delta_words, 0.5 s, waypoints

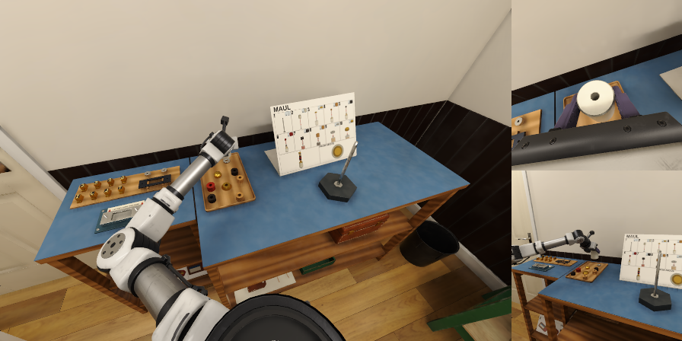R -137 497 668, -15 61 78, 98 0 19, 57. Base. Head 13 44. Camera 633, 0 69 72, 100 0 0

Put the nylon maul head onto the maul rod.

R right 180 up 81 near 46 cw 19 close 10 B500500500 E500500
